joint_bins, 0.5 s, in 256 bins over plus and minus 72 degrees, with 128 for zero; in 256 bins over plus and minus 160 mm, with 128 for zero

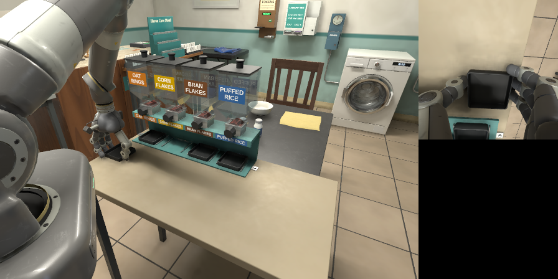R joints -50 57 36 94 -59 51 -35, 204 565 24, 0 0 -100, -62 78 0, 84, tips 0 -51 176, 30 43 178, 0 56 178, -30 56 178. Torso joints 756. Base. Camera 224 -300 512, 35 80 -48, 91 -40 0

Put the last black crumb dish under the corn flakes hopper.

130 126 131 129 127 131 127 119 128 109 132 128 139 129 128 139 129 128 139 129 128 128 128 128
